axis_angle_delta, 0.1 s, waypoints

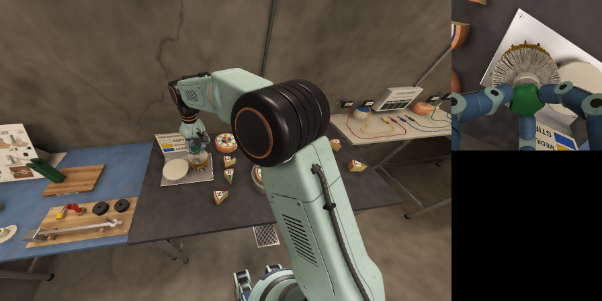R 511 258 161, 0 0 -100, 0 100 0, 29, tips 0 -23 145, 19 11 146, -19 12 146. Base. Camera 51 199 628, 67 -10 -73, -15 -99 0

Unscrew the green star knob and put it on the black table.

position: 0.0 -0.1 0.0; rotation: 0.00 0.00 1.00 27.9; gripper: 1.5; thumb: 0.0 2.5 -1.4; index: -3.0 -1.8 -2.1; middle: 3.2 -1.9 -2.2
base: 0.0 0.0 0.0
